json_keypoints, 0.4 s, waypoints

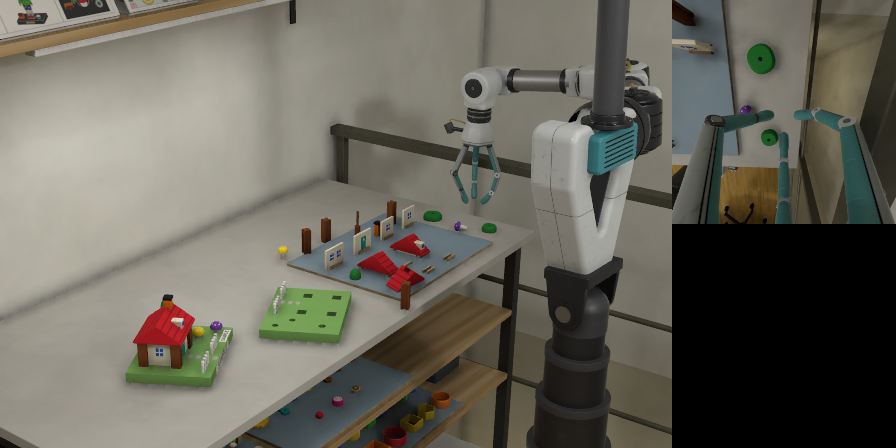R 572 -484 66, 0 0 -100, -39 -92 0, 35, tips 0 -24 200, 21 12 200, -21 12 200. Base. Camera -842 1636 1001, 62 -69 -37, -75 -66 0
{"arm": {"points": [571.7, -483.9, 185.7, 582.8, -458.4, 65.8, 561.4, -509.2, 65.7], "thumb": [0.0, -24.3, 199.6], "index": [20.6, 12.1, 199.7], "middle": [-20.6, 11.8, 199.9]}, "base": [0.0, 0.0, 0.000]}

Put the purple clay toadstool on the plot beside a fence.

{"arm": {"points": [568.1, -449.5, 208.1, 594.4, -435.5, 88.6, 545.8, -461.4, 87.6], "thumb": [0.0, -24.3, 199.5], "index": [20.4, 12.1, 199.6], "middle": [-20.7, 11.8, 199.8]}, "base": [0.0, -0.2, 0.000]}
